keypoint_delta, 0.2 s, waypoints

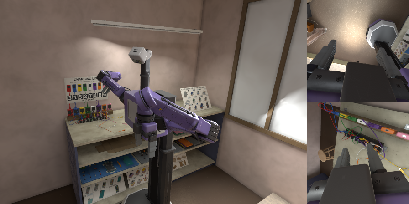R -480 486 1806, -59 78 -22, 41 52 75, 42. L -20 404 651, 0 100 0, -53 0 85, 94. Base. Camera 753, 1 30 95, 100 -4 0

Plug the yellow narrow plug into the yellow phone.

R529507474469483540506501475 L500500500500499500500499500 B500500500
